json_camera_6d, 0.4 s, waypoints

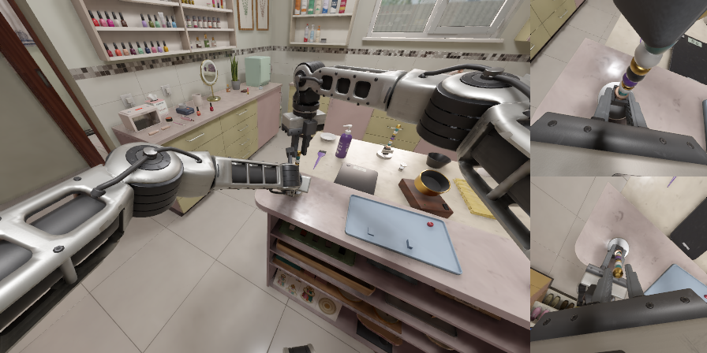R 106 -77 554, 0 77 63, 94 -22 27, 23. L 104 27 636, 24 12 96, 94 22 -27, 23. Base. Camera 1194, 0 -77 -64
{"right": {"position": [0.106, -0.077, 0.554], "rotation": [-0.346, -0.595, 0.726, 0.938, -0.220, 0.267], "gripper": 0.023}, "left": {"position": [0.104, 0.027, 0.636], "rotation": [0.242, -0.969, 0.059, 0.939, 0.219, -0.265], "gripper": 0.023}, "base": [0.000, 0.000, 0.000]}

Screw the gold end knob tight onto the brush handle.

{"right": {"position": [0.107, -0.077, 0.553], "rotation": [-0.345, -0.596, 0.725, 0.939, -0.219, 0.266], "gripper": 0.013}, "left": {"position": [0.104, 0.027, 0.636], "rotation": [0.242, -0.968, 0.061, 0.939, 0.218, -0.266], "gripper": 0.018}, "base": [0.000, 0.000, 0.000]}
